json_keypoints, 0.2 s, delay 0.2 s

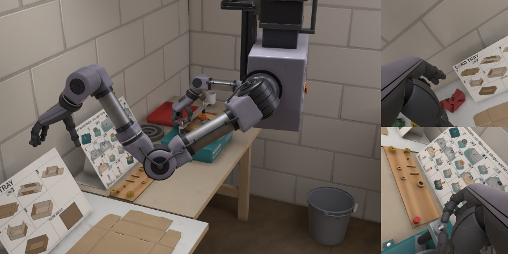R 470 -497 172, -2 1 -100, 90 44 -2, 7, tips 15 30 109, 22 58 110, 5 45 64, -12 42 57, -28 39 52. L 593 425 527, 0 0 -100, -100 0 0, 96, tips 15 12 123, 26 -105 124, 5 -106 125, -16 -106 122, -40 -102 103. Base. Camera -103 1630 1202, 22 -88 -43, -97 -24 -1
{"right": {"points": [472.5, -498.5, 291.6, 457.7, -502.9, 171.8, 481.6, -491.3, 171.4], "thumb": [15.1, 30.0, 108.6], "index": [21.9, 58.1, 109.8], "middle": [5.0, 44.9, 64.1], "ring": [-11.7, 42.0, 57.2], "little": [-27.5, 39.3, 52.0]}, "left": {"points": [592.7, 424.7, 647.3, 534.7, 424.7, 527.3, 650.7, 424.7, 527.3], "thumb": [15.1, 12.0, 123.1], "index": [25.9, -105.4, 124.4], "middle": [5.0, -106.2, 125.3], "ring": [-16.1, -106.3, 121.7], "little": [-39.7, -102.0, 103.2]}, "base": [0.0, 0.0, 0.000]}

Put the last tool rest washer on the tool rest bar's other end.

{"right": {"points": [472.5, -498.5, 286.1, 460.7, -501.6, 166.3, 478.7, -492.9, 166.0], "thumb": [16.2, 34.9, 106.5], "index": [21.9, 54.4, 107.4], "middle": [5.0, 44.4, 64.8], "ring": [-11.6, 42.0, 57.1], "little": [-27.2, 38.9, 52.3]}, "left": {"thumb": [15.0, 12.0, 123.1]}, "base": [0.0, -0.2, 0.000]}
